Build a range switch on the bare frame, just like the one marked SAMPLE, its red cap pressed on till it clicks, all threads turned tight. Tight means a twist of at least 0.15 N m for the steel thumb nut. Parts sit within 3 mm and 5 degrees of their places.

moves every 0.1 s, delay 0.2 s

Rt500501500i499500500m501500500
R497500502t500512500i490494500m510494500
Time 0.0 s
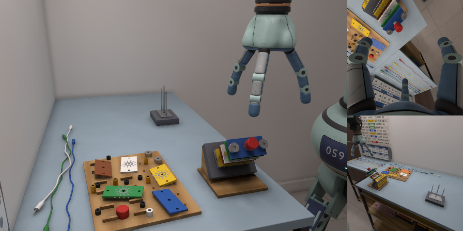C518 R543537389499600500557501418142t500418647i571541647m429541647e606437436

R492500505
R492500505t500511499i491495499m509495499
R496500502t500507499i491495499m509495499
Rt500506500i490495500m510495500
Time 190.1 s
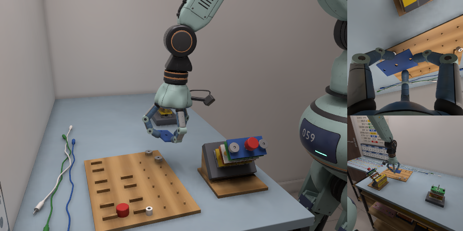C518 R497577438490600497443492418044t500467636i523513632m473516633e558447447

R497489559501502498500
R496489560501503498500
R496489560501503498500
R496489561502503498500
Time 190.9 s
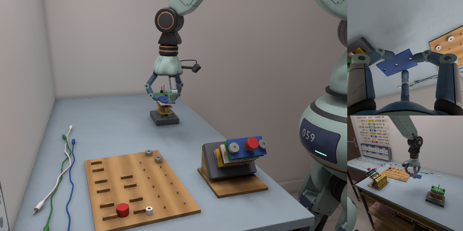C518 R494566496497600500436498423044t500467635i522513632m473516633e559448477

R496490559502503498500
R497490554
R498493546501502499500
R498500533
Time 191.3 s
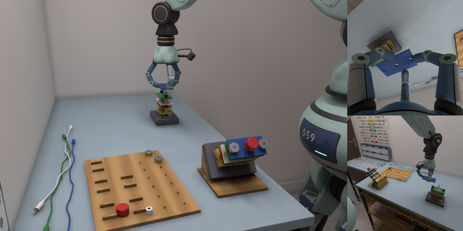C518 R493561522500600501433501426044t500467635i522513632m472516633e558453489

R498507519501501500500
R499506508i497498499
hold
R500500500501500500500
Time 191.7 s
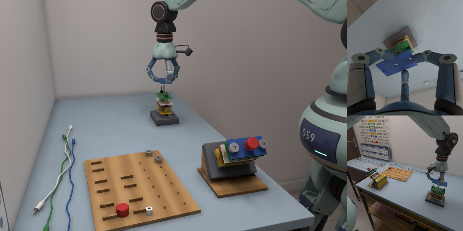C518 R492561534501600502432502427044t500467635i522513632m472516633e557458494

hold
hold
R500504498500499499500
R501508497500498498500
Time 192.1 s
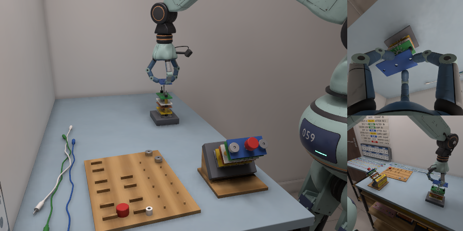C518 R492562535501600503432502427044t500467635i522513632m472516633e557458494

R500509498500499498500
R500508499
R500508500
R500508500
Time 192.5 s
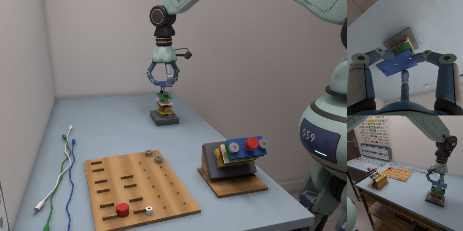C518 R492565534503600503433504426044t500467635i522513632m472516633e556460494

R500508500
R500509500
R500510500
R500510500i498498499
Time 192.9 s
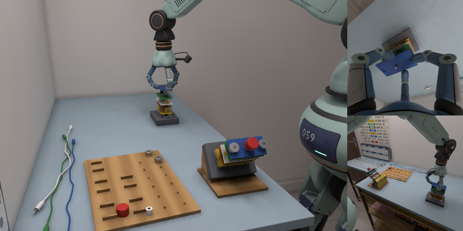C518 R492569534503600503433504426044t500467635i522513632m472516633e554462495

R500506500
hold
R500500500
hold
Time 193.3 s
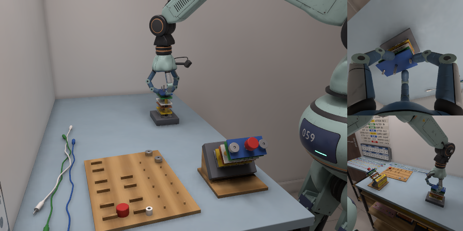C518 R492572534503600503433504426044t500467635i522513632m472516633e554464495

Rt500510496i498498500m511488493
Rt500503502i504501505m505491500
Rt500490509i520510514m489503512
Rt500465514i534519516m468517516
Rt500457510i540524510m459526511
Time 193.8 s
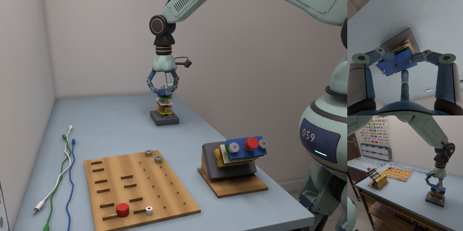C518 R492572534503600503433504426045t500467637i524513635m473515634e554464495

Rt500467503i528517502m470520503
Rt500482497i515509498m486510498
Rt500491498i509505498m493505498
Ri506503498
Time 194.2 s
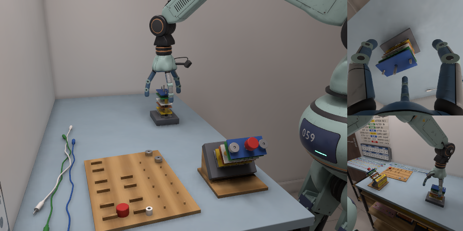C518 R492572534503600503433504426137t500423648i565538648m433538648e554464495

Rm497502499
hold
R500495500t500511500i491495500m509495500
R500484500t500512500i489494500m510494500
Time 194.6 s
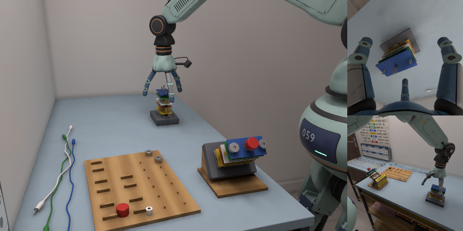C518 R492572534503600503433504426142t500418647i571540647m429541647e554464495

R499475496499500500500t500511499m509495499
R498470486t500507499i491495499m508495499
R496478472t500506500i490495500m509495500
R495498456500501500500t500505500i490495500m510494500
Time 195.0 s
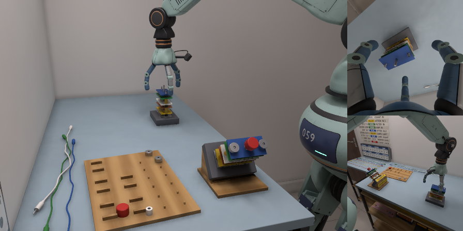C518 R492564533503600502433503426123t500431647i560534647m440535647e555461494

R493514446500502500500t500506500i490494500m510494500
R492518443499502501500t500507500i490494500m510494500
R492518443499502501500t500508500i490494500m510494500
R492518442499502501500t500508500i490494500m510494500
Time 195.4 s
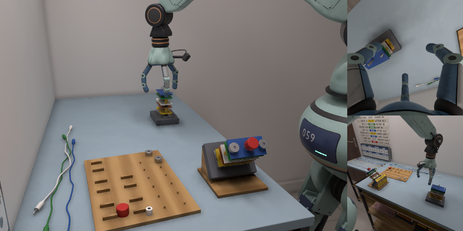C518 R489565513503600502431503427100t500438647i548528647m451528647e555455485

R492518443499502501500t500508500i490494500m510494500
R493518443499502501500t500508500i490494500m510494500
R493518443t500508500i489494500m511494500
R493518444499502500500t500511500i489494500m511494500
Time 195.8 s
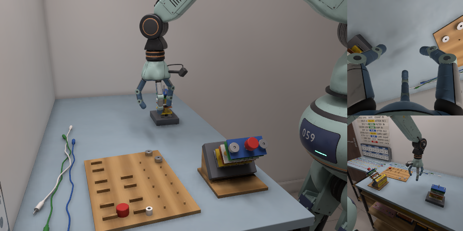C518 R485574484501600501429501430073t500449647i535520647m464521647e551456470

R493519447499502501500t500512500i489494500m511494500
R493519453499501501500t500512500i490494500m510494500
R496519465499501501500t500512500i495497500m505497500
R497520480t500513500i496498500m504497500
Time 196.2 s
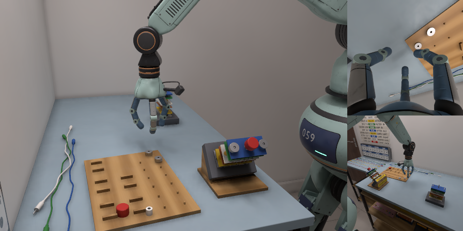C518 R482582461500600501427501431045t500463647i523513647m476514647e547461458

R499516492i499499500m501499500
R499508498t500503499i493496498m507496498
R500502500t500504500i499500500m501500500
Rt500504499i495497498m505498498
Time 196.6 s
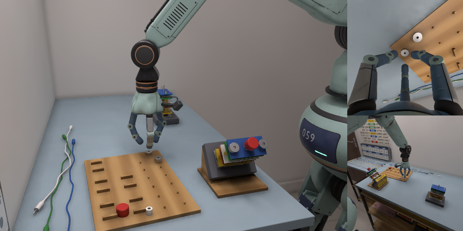C518 R482588455500600500427500432031t500475647i519511647m480511647e544465455

Rt500503500i502501500m498501500
hold
Ri503502501m498501501
hold
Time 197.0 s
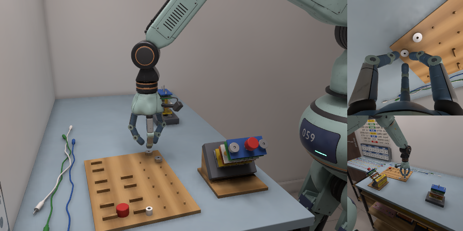C518 R482588455499600500427500432025t500478646i517510646m483510646e544465455

hold
R501508500
R501515501
R500518501
R500516500
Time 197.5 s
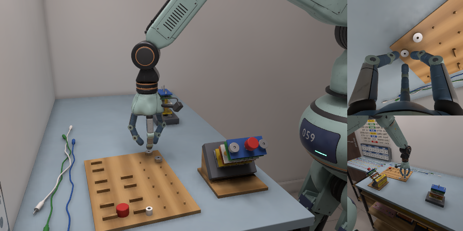C518 R482590455499600500427500432028t500477646i519511646m481511646e544466455

R500510500
hold
hold
Rt500504500i496498500m504498500
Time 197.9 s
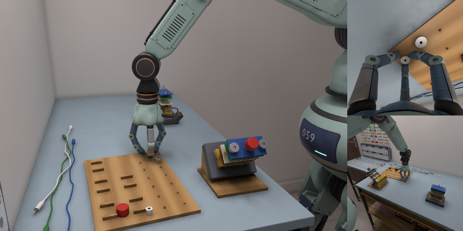C518 R482596455500600500427500432028t500477646i519511646m481511646e542470455

R500500500
Rt500505500
Rt500504500i496497500m504498500
Rt500504500i496497500m504498500
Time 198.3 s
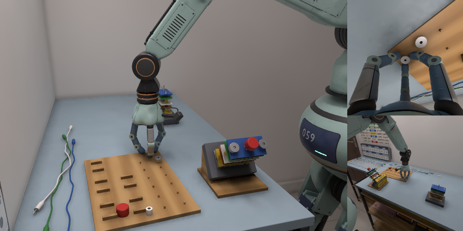C518 R482596455499600500427500432022t500481646i517510647m484509647e542470455

Rt500505500i496497500m504497500
Rt500502499i496498498m503498498
Rt500505497i492495495m508496495
R500500500t500506496i491495494m509495494
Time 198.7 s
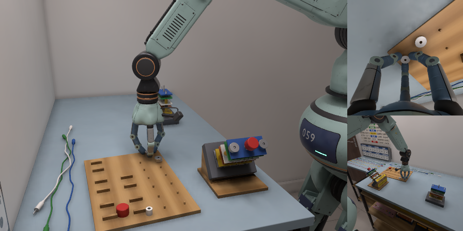C518 R482595455499600500427499432018t500484647i515509648m485508648e542470455

R500496500i492495496m508496496
R500490500
R500483503m507496497
R501477508
